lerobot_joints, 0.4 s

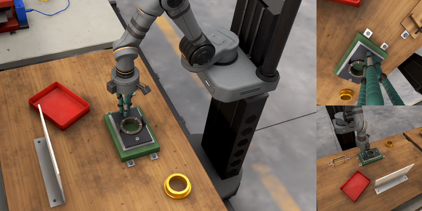R joints -23 22 21 131 -8 33 3, 480 66 70, 0 0 -100, -18 -98 0, 12. Torso joints 780. Base. Camera 820 1041 1209, -30 -61 -73, -92 38 6
{"j1.pos": -23.0, "j2.pos": 22.1, "j3.pos": 20.8, "j4.pos": 131.0, "j5.pos": -8.4, "j6.pos": 32.8, "j7.pos": 2.7, "grip.pos": 10, "t1.pos": 780.4, "forward.pos": 0.0, "left.pos": 0.0, "turn_left.pos": 0.0}

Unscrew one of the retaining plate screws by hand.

{"j1.pos": -14.3, "j2.pos": 8.9, "j3.pos": 20.2, "j4.pos": 132.1, "j5.pos": -8.2, "j6.pos": 32.2, "j7.pos": -44.8, "grip.pos": 5, "t1.pos": 780.4, "forward.pos": 0.0, "left.pos": 0.0, "turn_left.pos": 0.0}
